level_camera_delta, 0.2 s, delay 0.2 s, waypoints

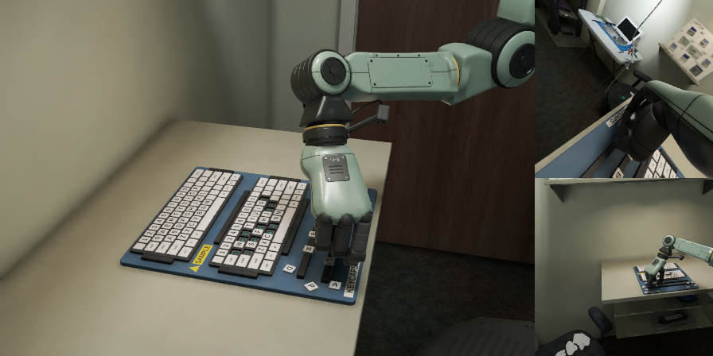R 113 506 701, -1 100 5, 14 5 -99, 2, tips 22 40 129, 25 69 131, 8 52 78, -13 50 70. Base. Camera 537, 0 47 88, 100 0 0

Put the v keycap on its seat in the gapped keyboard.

R481500516499542500499t501507497i501495497m500500499r500501498 B501500500
